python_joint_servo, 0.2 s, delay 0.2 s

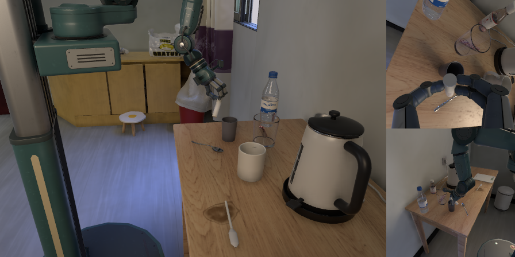R joints -29 24 64 128 36 -47 50, 498 5 141, 47 -38 -80, 10 -87 48, 13, tips 0 -15 109, 10 14 109, -10 12 110. Torso joints 823. Camera 76 -887 496, 30 85 -43, 94 -33 0
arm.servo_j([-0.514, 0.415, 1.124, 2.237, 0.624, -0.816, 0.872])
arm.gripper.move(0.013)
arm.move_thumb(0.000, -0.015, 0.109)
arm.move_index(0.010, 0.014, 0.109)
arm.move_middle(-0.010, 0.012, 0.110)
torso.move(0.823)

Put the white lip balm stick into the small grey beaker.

arm.servo_j([-0.583, 0.770, 1.084, 2.264, 0.259, -0.938, 1.351])
arm.gripper.move(0.000)
arm.move_thumb(0.000, -0.011, 0.107)
arm.move_index(0.010, 0.012, 0.108)
arm.move_middle(-0.010, 0.007, 0.108)
